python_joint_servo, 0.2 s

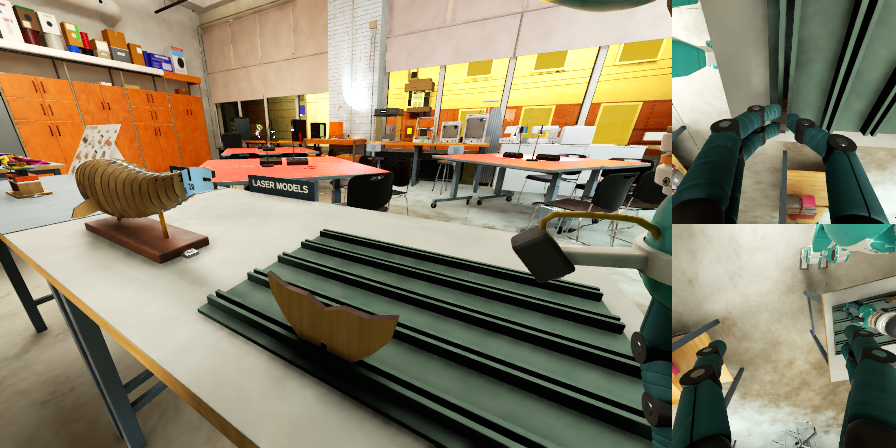R joints 19 147 19 88 -30 109 111, 292 -329 1332, 0 0 -100, 0 100 0, 126, tips 0 -75 146, 12 74 147, -12 74 147. L joints 112 36 -101 111 -85 54 105, 363 -27 897, 0 -16 -99, 98 19 -3, 2, tips 0 9 145, 12 -10 146, -12 -10 146. Torso joints 472. Base. Head 41 20. Camera 178 61 1064, 71 62 -34, 66 -75 0
right.servo_j([0.338, 2.562, 0.331, 1.529, -0.530, 1.908, 1.936])
right.gripper.move(0.126)
right.move_thumb(0.000, -0.075, 0.146)
right.move_index(0.012, 0.074, 0.147)
right.move_middle(-0.012, 0.074, 0.147)
left.servo_j([1.951, 0.637, -1.756, 1.942, -1.476, 0.943, 1.838])
left.gripper.move(0.002)
left.move_thumb(0.000, 0.009, 0.145)
left.move_index(0.012, -0.010, 0.146)
left.move_middle(-0.012, -0.010, 0.146)
torso.move(0.472)
base.move(0.000, 0.000, 0.000)
head.move(0.719, 0.349)

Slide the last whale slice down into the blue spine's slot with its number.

right.servo_j([0.340, 2.563, 0.331, 1.530, -0.529, 1.908, 1.937])
left.servo_j([1.995, 0.706, -1.735, 1.993, -1.425, 0.970, 1.845])
left.gripper.move(0.000)
left.move_thumb(0.000, -0.014, 0.131)
left.move_index(0.012, 0.009, 0.137)
left.move_middle(-0.012, 0.010, 0.137)
head.move(0.718, 0.349)
